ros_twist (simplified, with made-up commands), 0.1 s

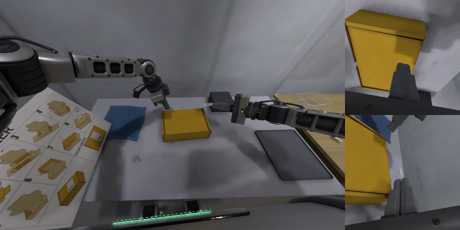R 457 -232 175, 57 75 -32, 50 -1 86, 0. L 502 -16 142, -2 -34 -94, 100 -5 0, 0. Base. Head -5 50. Camera 116 -7 544, 63 -6 -77, -9 -100 0

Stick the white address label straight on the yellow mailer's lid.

right_twist: {linear: {x: -0.086, y: 0.232, z: -0.008}, angular: {x: -0.03, y: 0.00, z: 0.05}}
right_gripper: {position: 0.000}
left_twist: {linear: {x: -0.030, y: -0.055, z: 0.000}, angular: {x: 0.00, y: 0.00, z: 0.15}}
left_gripper: {position: 0.000}
cmd_vel: {linear: {x: 0.000, y: 0.000}, angular: {z: 0.00}}
head: {pan: 0.00, tilt: 0.00}
